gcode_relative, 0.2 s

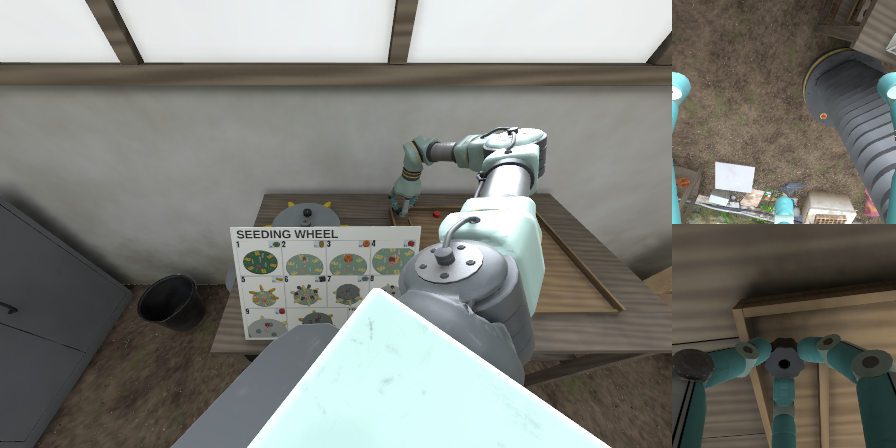R 290 -705 870, 0 0 -100, -100 -6 0, 25, tips 0 -20 147, 18 10 146, -19 11 146. L 496 189 1209, 0 0 -100, 0 -100 0, 142, tips 0 82 147, 71 -41 147, -71 -41 147. Base. Head -50 46. Camera 77 -65 1445, 44 -53 -72, -77 -64 0

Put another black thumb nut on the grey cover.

T1 G91 G1 X29.4 Y42.0 Z16.7 A0.0 B0.0 C18.1 S10.5
T1 M100 (index) 0.4 1.1 0.2
